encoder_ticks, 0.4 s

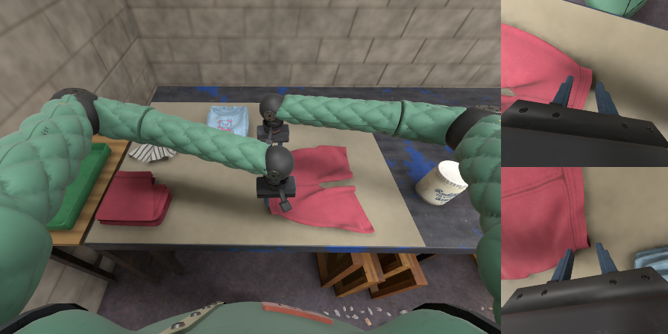R joints 72 36 -91 106 71 -86 72, 710 -87 885, 0 -7 -100, 1 100 -7, 42. L joints 76 23 -104 124 66 -78 104, 487 -82 885, 0 -7 -100, 1 100 -7, 41. Torso joints 769. Base. Head 0 52. Camera 140 -2 1521, 61 0 -79, 0 -100 0
2866,2455,1008,3251,2852,1066,2868,42,2909,2308,865,3458,2803,1161,3231,41,769,0,0,2048,2047,2634

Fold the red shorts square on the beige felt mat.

2866,2455,1008,3250,2852,1067,2866,42,2909,2308,866,3454,2804,1162,3228,41,769,0,0,2048,2047,2634
